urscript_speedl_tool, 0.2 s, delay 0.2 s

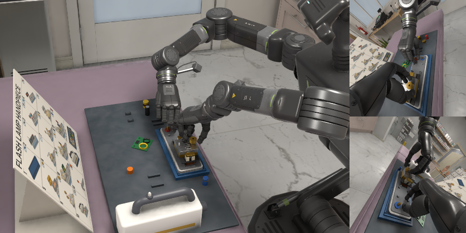R 24 896 1145, 2 96 -27, 11 -27 -96, 2, tips 15 34 124, 16 60 125, 7 43 74, -10 40 66, -21 39 59. L 82 849 1039, 0 100 0, 84 0 -55, 25, tips 17 -26 125, 24 -66 125, 6 -66 125, -10 -41 59, -22 -41 54. Camera 950, 2 60 80, 100 -3 0

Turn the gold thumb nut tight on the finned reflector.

speedl(in_tool([-0.001, 0.000, 0.001, 0.00, 0.00, 0.00]), a=5) # right
rq_move(206) # right
set_thumb([0.000, 0.000, 0.000]) # right
set_index([0.000, 0.000, 0.000]) # right
set_middle([0.000, 0.000, 0.000]) # right
set_ring([0.000, 0.000, 0.000]) # right
set_little([0.000, 0.000, 0.000]) # right
speedl(in_tool([0.000, 0.000, 0.000, 0.01, 0.01, -0.07]), a=5) # left
rq_move(189) # left
set_thumb([0.000, 0.000, 0.000]) # left
set_index([0.000, 0.000, 0.000]) # left
set_middle([0.000, 0.000, 0.000]) # left
set_ring([0.000, 0.000, 0.000]) # left
set_little([-0.001, 0.001, 0.006]) # left
